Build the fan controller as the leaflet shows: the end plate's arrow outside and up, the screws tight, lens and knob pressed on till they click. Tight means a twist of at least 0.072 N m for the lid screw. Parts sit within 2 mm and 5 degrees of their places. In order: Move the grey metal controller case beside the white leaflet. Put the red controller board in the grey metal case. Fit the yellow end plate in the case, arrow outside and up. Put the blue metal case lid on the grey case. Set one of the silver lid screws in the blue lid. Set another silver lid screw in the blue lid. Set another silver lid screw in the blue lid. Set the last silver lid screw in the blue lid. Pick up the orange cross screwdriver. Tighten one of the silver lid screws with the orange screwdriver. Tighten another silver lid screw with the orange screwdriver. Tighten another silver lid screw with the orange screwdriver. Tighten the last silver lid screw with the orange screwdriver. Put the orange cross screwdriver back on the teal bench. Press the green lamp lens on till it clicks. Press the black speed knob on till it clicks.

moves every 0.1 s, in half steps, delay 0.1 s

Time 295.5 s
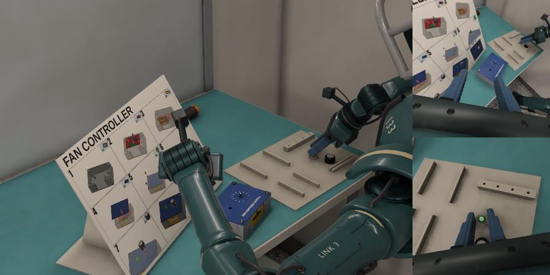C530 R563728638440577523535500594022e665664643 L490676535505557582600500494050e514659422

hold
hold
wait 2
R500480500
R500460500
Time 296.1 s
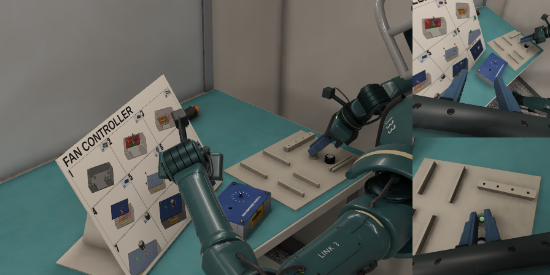C530 R563728638440577523535500594013e665664643 L490676535505557582600500494050e514659422

R500446500
R497438498
R483446479500496500500
R468460457500492500500e461496520
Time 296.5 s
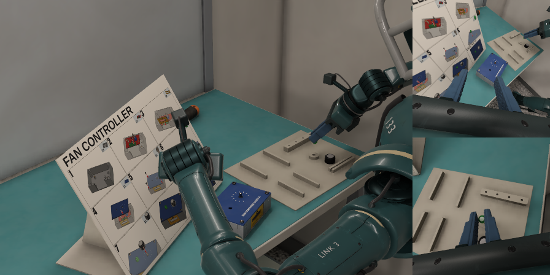C530 R562717638440576523535500594013e667662642 L490676535505557582600500494050e514659422

R450470432500488500500e428496529
R438476417500484500500
R434484409500482500500
R432486405500482500500
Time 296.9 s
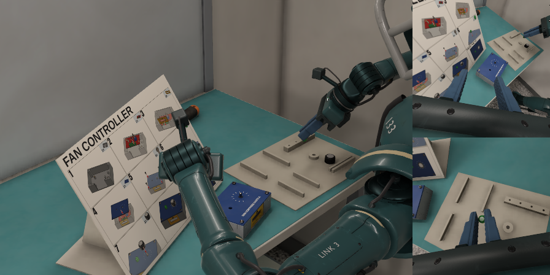C530 R552710624438577517527500596013e652661647 L490676535505557582600500494050e514659422

R432492405500484500500e376502511
R431496407499484502500e376498498
R431500407499482502500
R432504405500482500500
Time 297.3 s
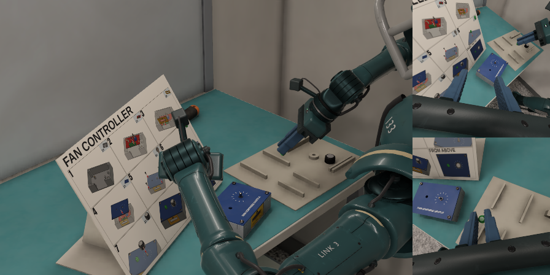C530 R536708603436577509514500599013e625662650 L490676535505557582600500494050e514659422

R434508406500482500500
R436512408499482502500e397512459
R437516412499484502500e405508452
R444520419500486500500e418512452
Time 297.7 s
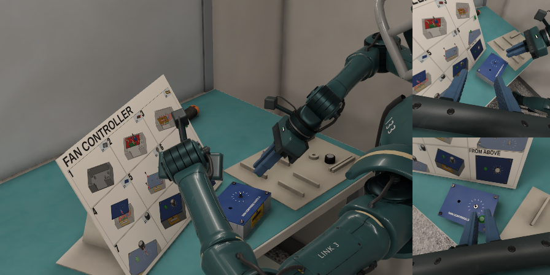C530 R521710583436577500500500600013e600664643 L490676535505557582600500494050e514659422

R463526447500490500500e451518469
R483530476e480522484
R497518495499498502500e497512495
R500506500
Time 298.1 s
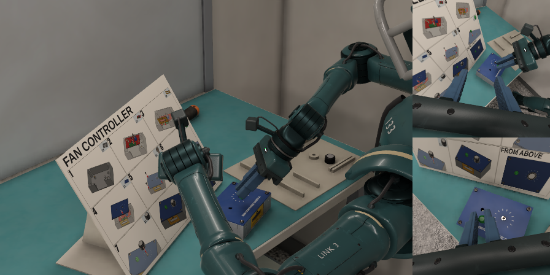C530 R512715571436577496493500600013e587668635 L490676535505557582600500494050e514659422

hold
hold
R486502502
R472504500
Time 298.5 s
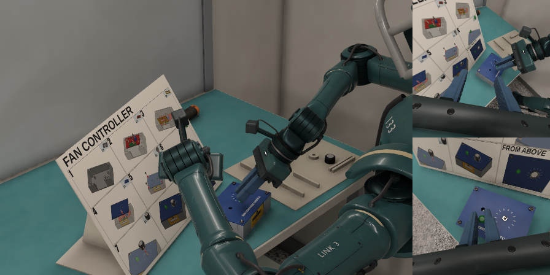C530 R512716570436576495493500600013e587668635 L490676535505557582600500494050e514659422

R469508501
R474512500
R487514500
R496514499
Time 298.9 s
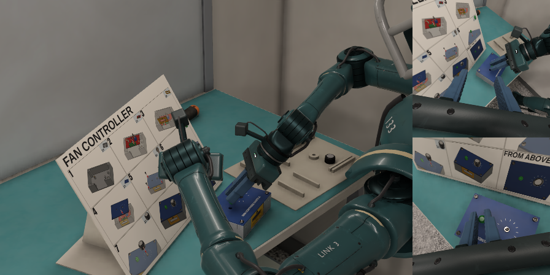C530 R506718571436577495493500600013e585669633 L490676535505557582600500494050e514659422

hold
R500502500
hold
hold
R502508501
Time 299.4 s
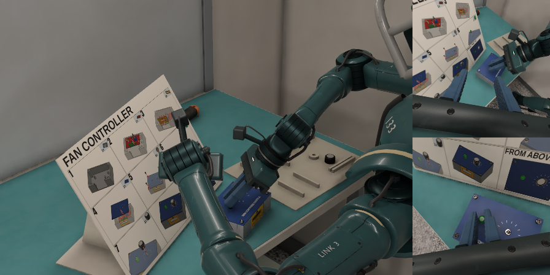C530 R505720571436576495493500600013e584670633 L490676535505557582600500494050e514659422

R500514500
R498516499
R497514500
R496514502
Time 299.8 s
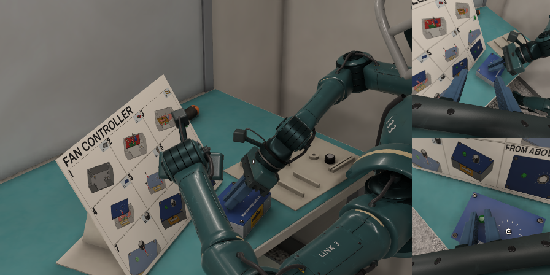C530 R506721571436576495493500600013e585672632 L490676535505557582600500494050e514659422

hold
hold
R497510500
R497506500
R499502502
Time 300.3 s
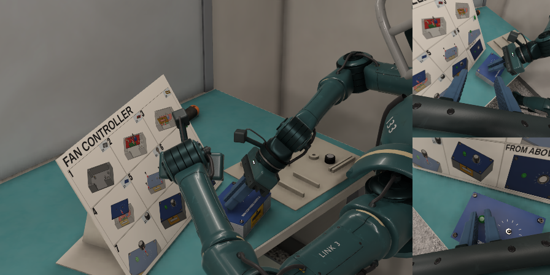C530 R506721571435576495492500600013e585672633 L490676535505557582600500494050e514659422

R499498502
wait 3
R500500500
hold
hold
R500502500500500500514
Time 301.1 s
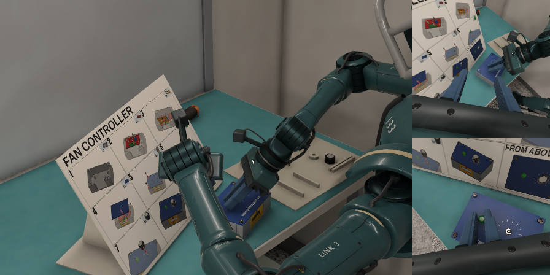C530 R505721571436576495493500600013e585672633 L490676535505557582600500494050e514659422

R500502500500500500509
hold
hold
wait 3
R503478502e501478506
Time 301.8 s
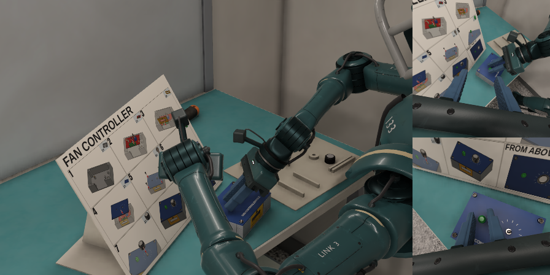C530 R505722571436576495493500600022e585672632 L490676535505557582600500494050e514659422

R511460509500500500514
R536464529500498497500
R560476550500494497500
R576484565501494498500
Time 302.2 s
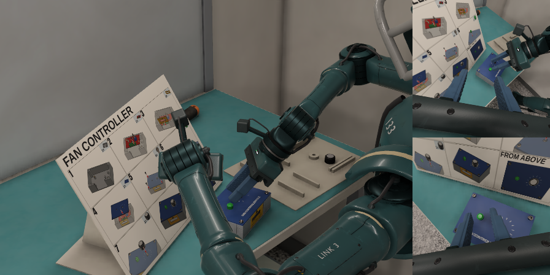C530 R509716574436577495492500600035e588667636 L490676535505557582600500494050e514659422

R580490569500496497500e604484550
R571494559500496497500e597482539
R558496549e586490527
R562498557e599492523
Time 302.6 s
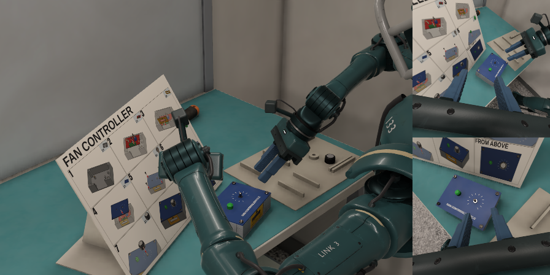C530 R526713587437578492488500599036e610664647 L490676535505557582600500494050e514659422

R576498571e626486519
R589500578
R592502581
R592504581500502500500
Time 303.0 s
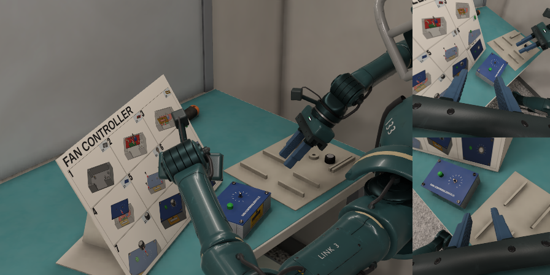C530 R543712602437578492488500599036e637662650 L490676535505557582600500494050e514660422

R593508582
R594510580500504500500
R591512578
R584520575502504501500
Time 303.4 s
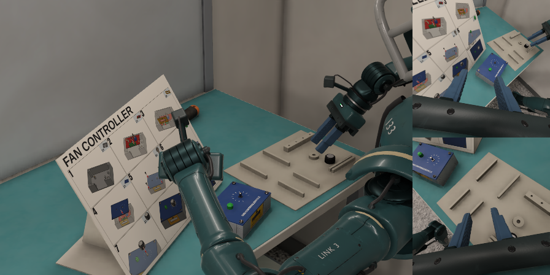C530 R564713620437577493490501600036e670661640 L490676535505557582600500494050e514660422

R569530565
R534540537500502500500
R500542510
R490528500
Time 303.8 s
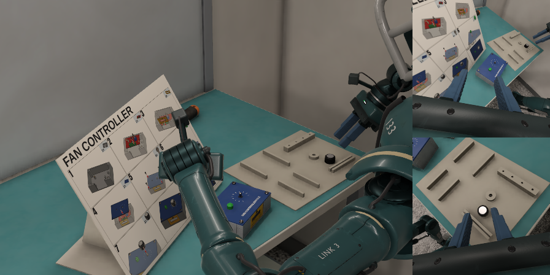C530 R578719633436576495493500600036e685659629 L490676535505557582600500494050e514660422

hold
hold
hold
R492506501500510500500
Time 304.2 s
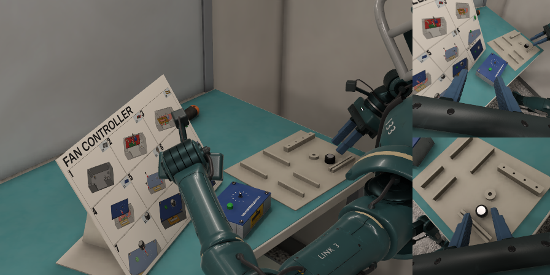C530 R577723633436577495493500600036e683659631 L490676535505557582600500494050e514660422

R482512501500520500500
R476518498500526500500
R476522498500528500500
R484522500500518500500
